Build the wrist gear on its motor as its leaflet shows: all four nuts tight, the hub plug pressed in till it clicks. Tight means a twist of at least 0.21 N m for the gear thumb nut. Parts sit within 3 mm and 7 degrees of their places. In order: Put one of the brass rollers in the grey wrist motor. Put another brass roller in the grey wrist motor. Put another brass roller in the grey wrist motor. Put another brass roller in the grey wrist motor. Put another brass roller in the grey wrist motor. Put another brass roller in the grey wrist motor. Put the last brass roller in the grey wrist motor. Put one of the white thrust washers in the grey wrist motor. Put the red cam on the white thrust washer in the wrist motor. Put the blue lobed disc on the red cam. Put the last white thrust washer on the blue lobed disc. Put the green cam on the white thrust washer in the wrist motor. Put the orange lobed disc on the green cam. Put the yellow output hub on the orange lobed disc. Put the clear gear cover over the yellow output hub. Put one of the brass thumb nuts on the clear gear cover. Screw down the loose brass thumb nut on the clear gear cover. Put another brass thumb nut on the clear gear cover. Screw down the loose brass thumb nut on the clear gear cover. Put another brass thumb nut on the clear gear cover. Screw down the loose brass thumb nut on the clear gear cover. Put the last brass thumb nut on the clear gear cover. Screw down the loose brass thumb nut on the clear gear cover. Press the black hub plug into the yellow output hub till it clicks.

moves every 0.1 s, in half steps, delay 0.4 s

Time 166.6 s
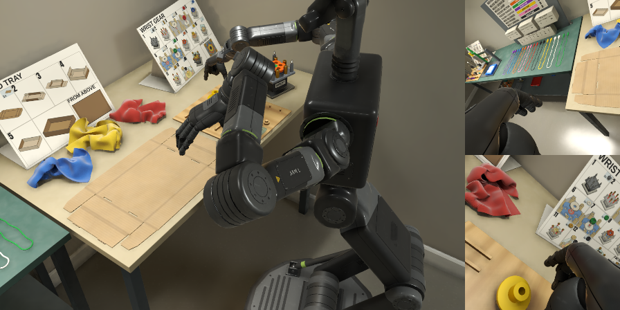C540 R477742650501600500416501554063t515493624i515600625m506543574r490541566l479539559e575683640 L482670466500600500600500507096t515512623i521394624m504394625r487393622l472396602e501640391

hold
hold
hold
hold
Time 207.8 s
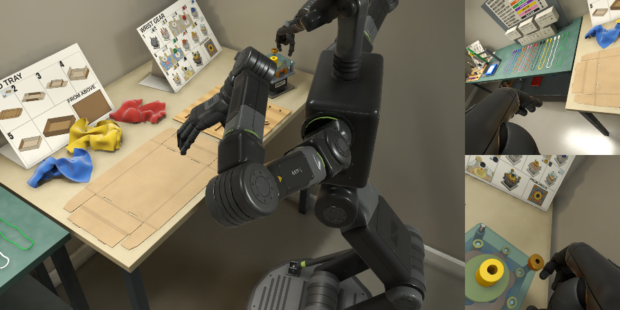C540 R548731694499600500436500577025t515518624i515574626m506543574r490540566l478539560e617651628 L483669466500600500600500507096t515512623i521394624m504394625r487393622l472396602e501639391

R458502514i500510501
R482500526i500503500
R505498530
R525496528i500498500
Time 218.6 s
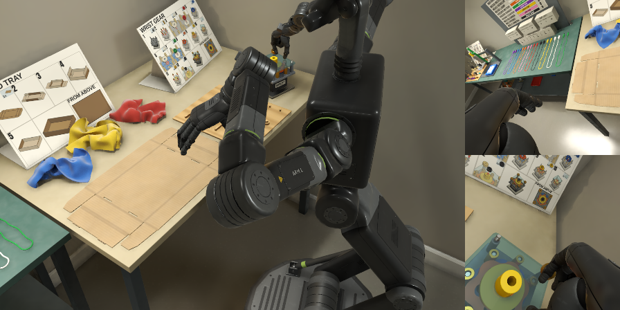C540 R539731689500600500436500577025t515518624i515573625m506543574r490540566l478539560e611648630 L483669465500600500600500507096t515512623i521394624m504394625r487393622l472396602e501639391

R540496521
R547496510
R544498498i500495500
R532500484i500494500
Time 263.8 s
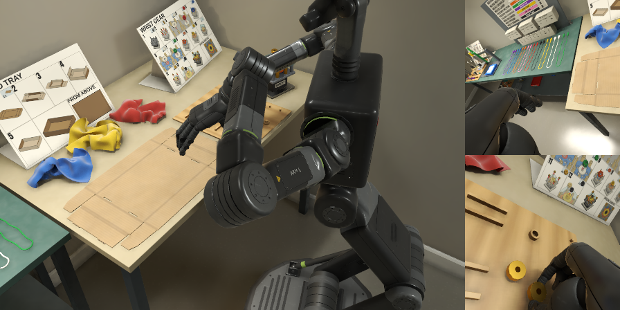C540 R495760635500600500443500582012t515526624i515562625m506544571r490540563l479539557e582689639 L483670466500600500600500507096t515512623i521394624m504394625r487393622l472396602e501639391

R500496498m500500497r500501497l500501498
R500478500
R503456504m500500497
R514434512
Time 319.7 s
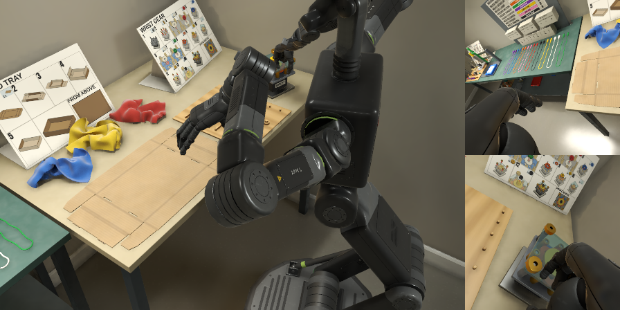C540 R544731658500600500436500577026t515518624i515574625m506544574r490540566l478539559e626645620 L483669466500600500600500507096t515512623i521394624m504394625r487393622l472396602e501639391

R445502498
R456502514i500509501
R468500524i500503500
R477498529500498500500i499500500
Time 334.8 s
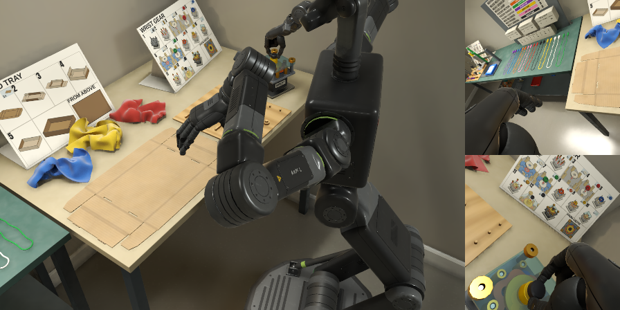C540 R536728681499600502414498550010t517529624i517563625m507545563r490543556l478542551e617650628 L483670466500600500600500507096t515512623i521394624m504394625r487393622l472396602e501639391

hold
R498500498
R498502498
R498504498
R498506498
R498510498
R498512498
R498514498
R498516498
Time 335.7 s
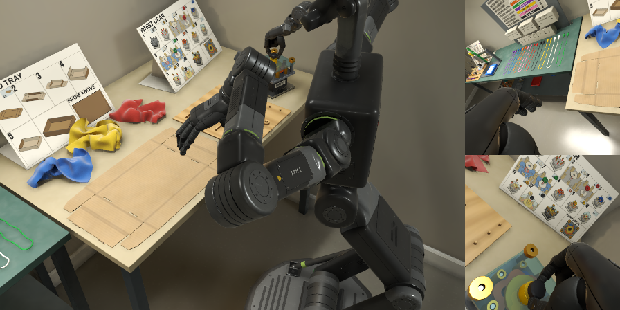C540 R536728681498600503414497550010t517529624i517563625m507545563r490543556l478542551e617650628 L483669466500600500600500507096t515512623i521394624m504394625r487393622l472396602e501639391

R498516498
hold
hold
Rt501511497i501489497
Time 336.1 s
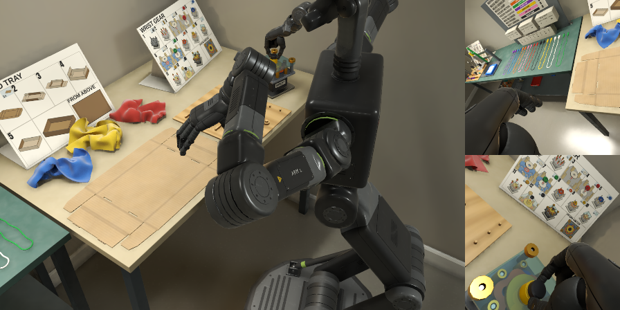C540 R536729681498600503414497550010t517529624i516563625m507545563r490543556l478542551e617651628 L483670465500600500600500507096t515512623i521394624m504394625r487393622l472396602e501639391

R498510498t501500500i500499500
Rt500499500i500501500
R498506498t500499500i500502500
R498488498t500499500i500502500
R502464498t501498500i501502500
R518436497t500492500i500508500m500499504r500500503l500499503
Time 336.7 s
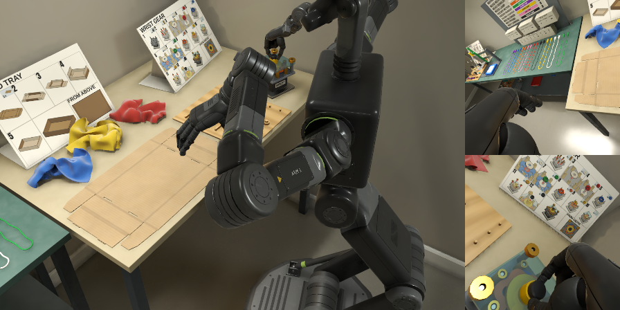C540 R536729681498600503414497550013t516527624i516564625m507545563r490543556l478542551e617651628 L483670465500600500600500507096t515512623i521394624m504394625r487393622l472396602e501639391

R537420493t499488500i499513500m500499506r500499504
R557416492t499490500r500498507l501498506
R570424491m499500506l500499504
R564440495m499500505r500500504l500500503
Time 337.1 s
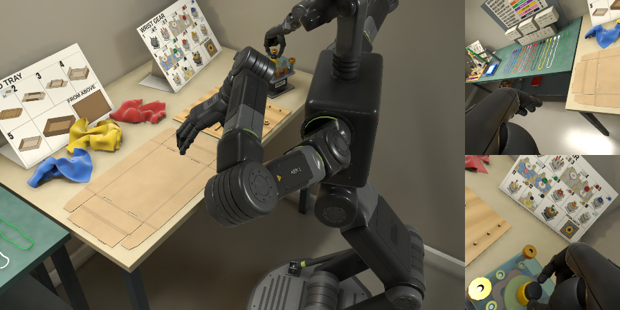C540 R537725681499600502414498550016t517525624i516567625m507545563r490543556l478542551e618650628 L483669466500600500600500507096t515512623i521394624m504394625r487393622l472396602e501639391

R550458495m500500505r500500502l500500502
R526476497r500500502
hold
Rr500500502l501500501
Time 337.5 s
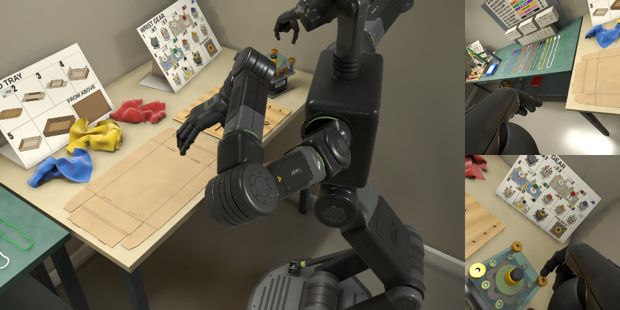C540 R551708680498600503414497550032t516514624i515579625m506544571r490541563l478540557e629645617 L483669465500600500600500507096t515512623i521394624m504394625r487393622l472396602e501639391

hold
hold
Rl500499501
hold
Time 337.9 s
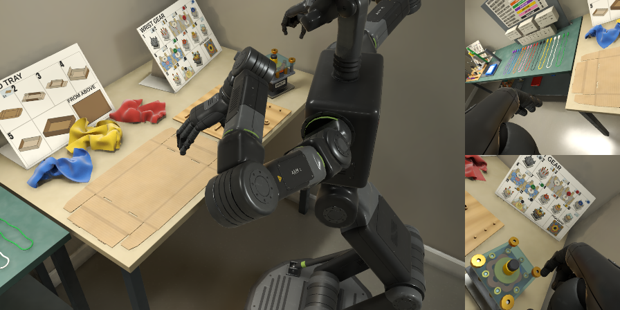C540 R554705680499600503413497550033t516514624i515579625m507544574r490541565l478540558e631645615 L483669466500600500600500507096t515512623i521394624m504394625r487393622l472396602e501639391

hold
R498498498
hold
hold
hold
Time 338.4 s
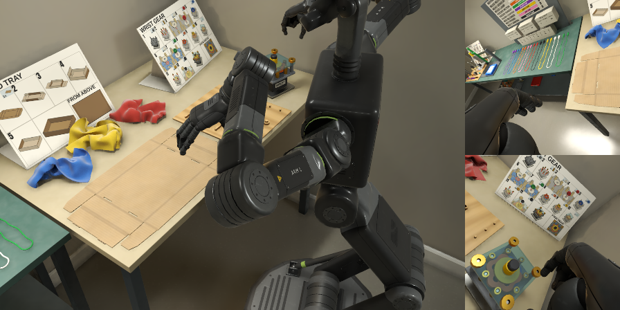C540 R554705680499600503414498550033t516514624i515579625m507544574r490541566l478539560e631645615 L483669466500600500600500507096t515512623i521394624m504394625r487393622l472396602e501639391

hold
hold
hold
hold
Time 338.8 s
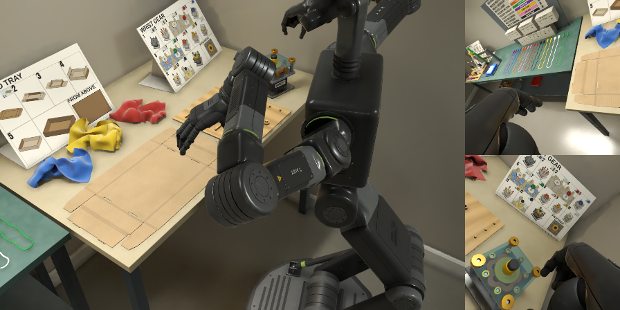C540 R554705680499600503414498550033t516514624i515579625m507544574r490541566l478539560e632645615 L483669466500600500600500507096t515512623i521394624m504394625r487393622l472396602e501639391

hold
hold
hold
hold
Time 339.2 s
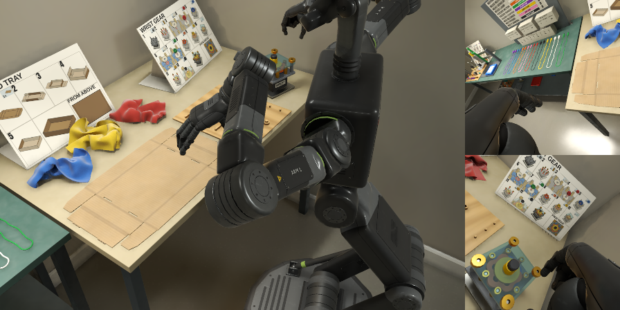C540 R554705680499600503414498550033t516514624i515579625m507544574r490541566l478539560e632645615 L483669466500600500600500507096t515512623i521394624m504394625r487393622l472396602e501639391

done
